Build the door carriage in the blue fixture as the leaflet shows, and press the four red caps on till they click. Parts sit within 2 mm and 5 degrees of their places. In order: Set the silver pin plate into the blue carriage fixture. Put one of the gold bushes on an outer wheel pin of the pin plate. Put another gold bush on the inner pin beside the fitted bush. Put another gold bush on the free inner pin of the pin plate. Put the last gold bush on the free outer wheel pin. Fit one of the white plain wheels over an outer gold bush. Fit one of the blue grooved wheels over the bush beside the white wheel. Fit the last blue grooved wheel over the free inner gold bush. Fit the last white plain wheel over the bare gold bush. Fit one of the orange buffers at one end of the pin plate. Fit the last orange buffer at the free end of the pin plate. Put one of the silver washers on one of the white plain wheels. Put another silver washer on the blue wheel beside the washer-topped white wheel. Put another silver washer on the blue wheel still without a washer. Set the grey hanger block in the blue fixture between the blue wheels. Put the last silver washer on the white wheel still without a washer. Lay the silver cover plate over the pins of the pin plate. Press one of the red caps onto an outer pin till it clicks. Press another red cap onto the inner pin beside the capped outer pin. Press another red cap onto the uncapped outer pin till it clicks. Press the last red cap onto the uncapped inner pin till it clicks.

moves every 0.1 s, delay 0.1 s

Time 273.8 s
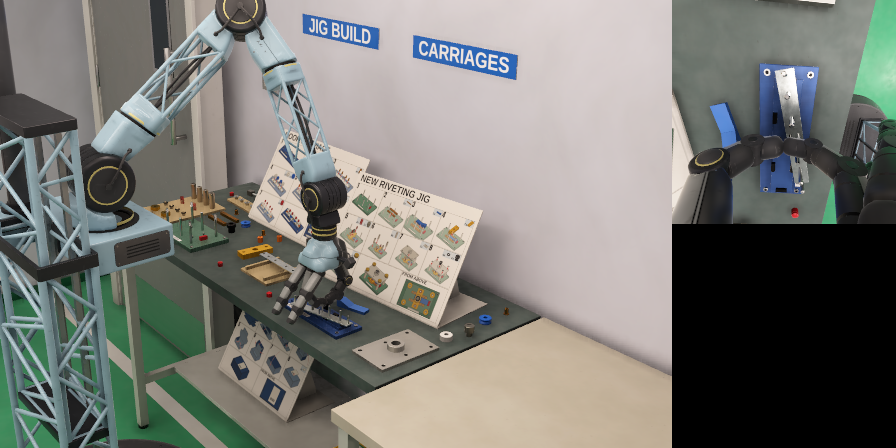C521 R491743735500600499421500438000t500488658i530619662m500507660r470619662e445574774

R500501500i500496503r500496503
R500503501500501500500
R499504501500502500500i500497502r500497502
R500505501500502500500i500497502r500497502
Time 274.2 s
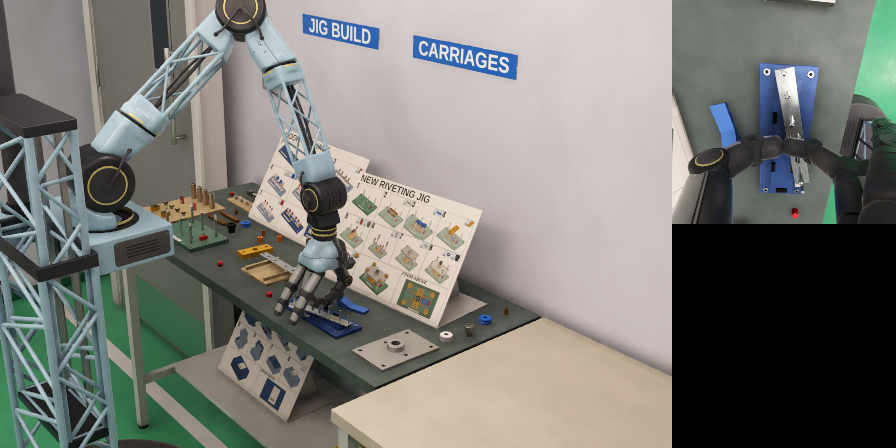C521 R491744736500600499420500440000t500488658i530614665m500507660r470614665e445575775

R500500500500500500500t500501499m500497499
Ri500497502m500498499r500497502
R500500500500500500500m500498499
hold
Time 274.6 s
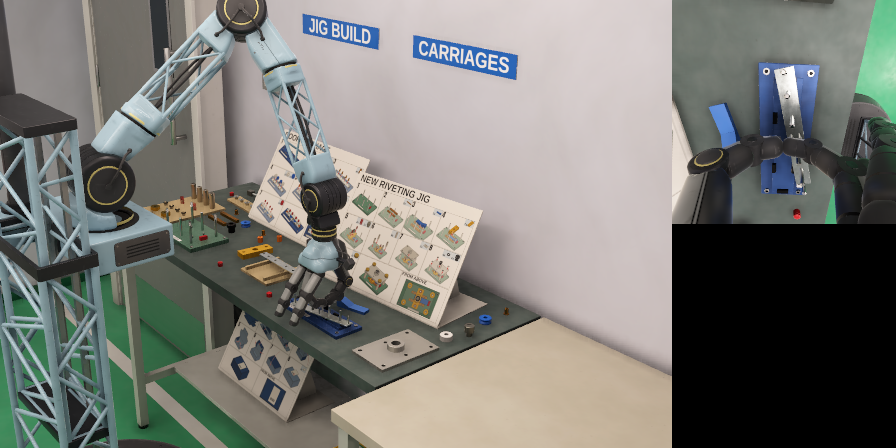C521 R491744736500600499420500440000t500487658i530611668m500507660r470611668e445575775

Rt500501499
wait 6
R499501500500498500500
R498503499500497500500t500501499m500499499
R498505499
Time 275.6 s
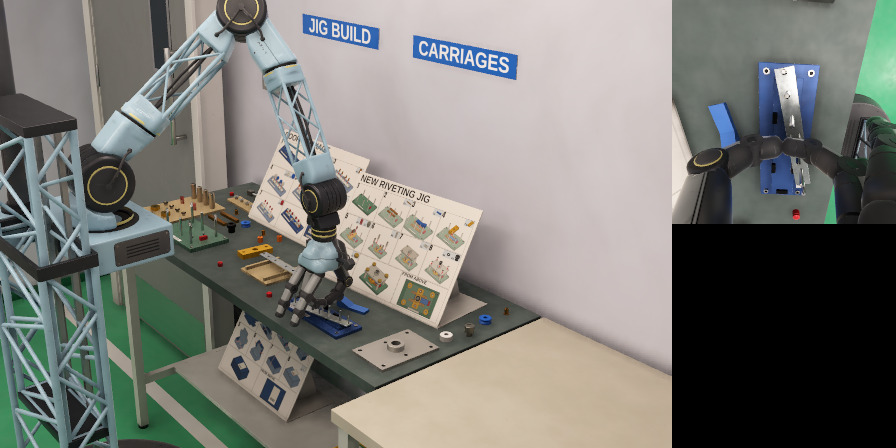C521 R491744735500600499422500438000t500487657i530611668m500506658r470611668e446575774

R500500500500500500500
R500499500500500500500
hold
hold
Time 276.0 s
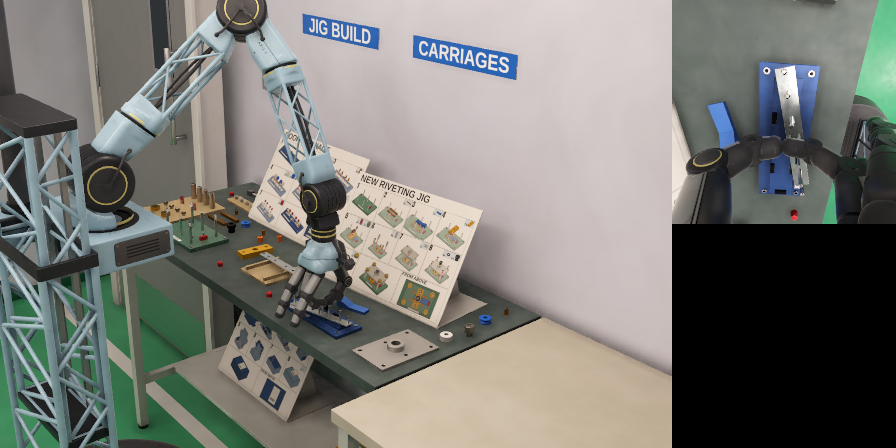C521 R491744735500600499422500438000t500487657i530611668m500507659r470611668e446575774

Rt500501499
hold
hold
R499500500500499500500
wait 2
